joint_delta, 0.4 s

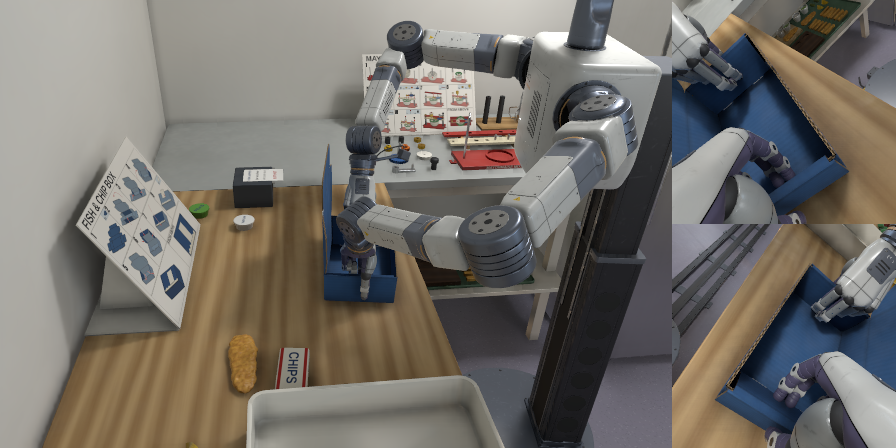R joints 92 28 -123 98 100 -34 -27, 473 -55 49, 0 -20 -98, 2 98 -20, 26, tips 16 29 123, 23 69 125, 6 71 124, -10 41 59, -22 40 54. L joints 66 49 -91 98 90 -55 -47, 474 179 30, 0 21 -98, 1 98 21, 30, tips 15 -21 124, 22 -64 125, 6 -66 124, -10 -42 58, -21 -40 53. Torso joints 784. Base. Camera 498 1186 797, 4 -86 -51, -100 -5 1

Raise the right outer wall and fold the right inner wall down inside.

R515396473449447374610495t499501501i500496500m500500501r500501498l500501498 L506501503501507490495505t500499500i501492501m500495501r500501505l501500504 B500500500
